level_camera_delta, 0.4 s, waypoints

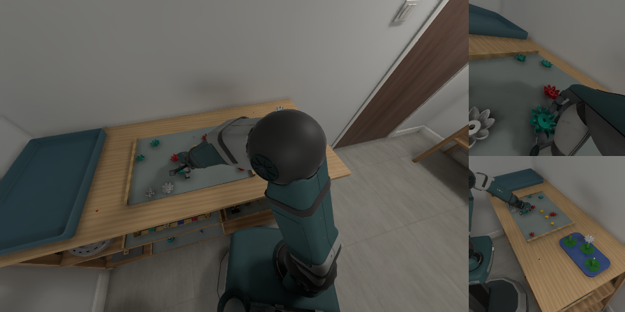R -231 608 378, -24 96 -12, -46 0 89, 25, tips 16 19 106, 16 75 107, 6 44 70. Camera 615, 0 80 61, 100 0 0

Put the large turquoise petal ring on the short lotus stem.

R500494500500500500485t500506499i501495498m500500496
